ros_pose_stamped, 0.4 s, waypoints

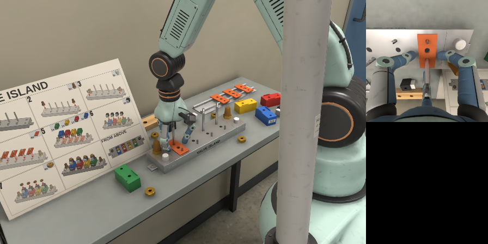R 364 121 44, -2 0 -100, 50 86 -1, 52, tips 0 -34 146, 29 17 146, -30 16 146. Base. Camera -241 555 586, 66 -52 -54, -63 -78 -3
pose: {position: {x: 0.3640, y: 0.1211, z: 0.0440}, orientation: {x: -0.260, y: -0.966, z: 0.004, w: 0.007}}
gripper: {position: 0.0517}
thumb: {thumb_x: 0.0000, thumb_y: -0.0343, thumb_z: 0.1464}
index: {index_x: 0.0289, index_y: 0.0165, index_z: 0.1459}
middle: {middle_x: -0.0297, middle_y: 0.0165, middle_z: 0.1464}
base: {forward: 0.0000, left: 0.0000, turn_left: 0.000}

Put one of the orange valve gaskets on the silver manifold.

pose: {position: {x: 0.3639, y: 0.1210, z: 0.0535}, orientation: {x: -0.260, y: -0.966, z: 0.004, w: 0.007}}
gripper: {position: 0.0547}
thumb: {thumb_x: 0.0000, thumb_y: -0.0339, thumb_z: 0.1464}
index: {index_x: 0.0322, index_y: 0.0181, index_z: 0.1470}
middle: {middle_x: -0.0297, middle_y: 0.0174, middle_z: 0.1464}
base: {forward: -0.0001, left: 0.0001, turn_left: 0.000}
